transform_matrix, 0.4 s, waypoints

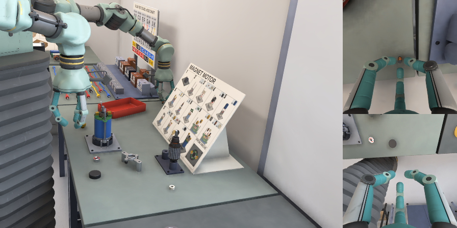R 421 -15 1000, -1 0 -100, 29 -96 0, 25, tips 0 -21 146, 18 10 147, -18 10 147. L 253 775 832, 4 3 -100, -94 33 -3, 21, tips 0 18 146, 16 -9 146, -16 -9 146. Base. Camera 1060 -669 1378, -43 83 -36, 87 49 8
right matrix: 0.958 0.288 -0.005 0.421 0.288 -0.958 0.001 -0.015 -0.005 -0.002 -1.000 1.000; gripper: 0.025; thumb: 0.000 -0.021 0.146; index: 0.018 0.010 0.147; middle: -0.018 0.010 0.147
left matrix: -0.328 -0.944 0.045 0.253 -0.944 0.329 0.031 0.775 -0.044 -0.032 -0.998 0.832; gripper: 0.021; thumb: 0.000 0.018 0.146; index: 0.016 -0.009 0.146; middle: -0.016 -0.009 0.146
base: 0.000 0.000 0.000

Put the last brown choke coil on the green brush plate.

right matrix: 0.958 0.288 -0.006 0.421 0.288 -0.958 0.002 -0.015 -0.005 -0.004 -1.000 1.000; gripper: 0.024; thumb: 0.000 -0.020 0.146
left matrix: -0.336 -0.941 0.041 0.254 -0.941 0.338 0.029 0.775 -0.041 -0.028 -0.999 0.822; index: 0.017 -0.009 0.146; middle: -0.017 -0.009 0.147
base: 0.000 0.000 -0.001
